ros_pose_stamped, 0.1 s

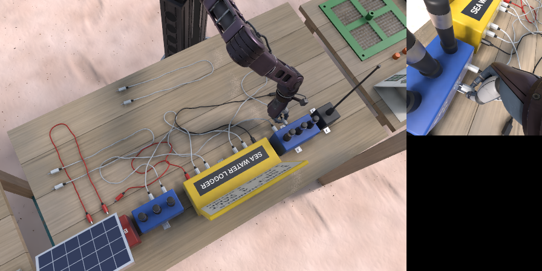R 503 -322 44, 51 15 -85, -47 -77 -42, 3, tips 12 28 104, 13 49 106, 5 38 52, -9 36 47, -18 35 43. Base. Camera 411 -905 1231, -11 30 -95, 87 50 6
pose: {position: {x: 0.5032, y: -0.3224, z: 0.0442}, orientation: {x: -0.913, y: 0.298, z: -0.229, w: 0.156}}
gripper: {position: 0.0028}
thumb: {thumb_x: 0.0125, thumb_y: 0.0281, thumb_z: 0.1043}
index: {index_x: 0.0132, index_y: 0.0493, index_z: 0.1056}
middle: {middle_x: 0.0055, middle_y: 0.0378, middle_z: 0.0523}
ring: {ring_x: -0.0088, ring_y: 0.0358, ring_z: 0.0467}
little: {little_x: -0.0184, little_y: 0.0351, little_z: 0.0428}
base: {forward: 0.0000, left: 0.0000, turn_left: 0.000}

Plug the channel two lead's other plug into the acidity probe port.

pose: {position: {x: 0.5047, y: -0.3231, z: 0.0444}, orientation: {x: -0.913, y: 0.298, z: -0.230, w: 0.156}}
gripper: {position: 0.0000}
thumb: {thumb_x: 0.0165, thumb_y: 0.0481, thumb_z: 0.0973}
index: {index_x: 0.0172, index_y: 0.0283, index_z: 0.0966}
ring: {ring_x: -0.0090, ring_y: 0.0360, ring_z: 0.0463}
little: {little_x: -0.0178, little_y: 0.0342, little_z: 0.0435}
base: {forward: -0.0001, left: -0.0001, turn_left: 0.000}
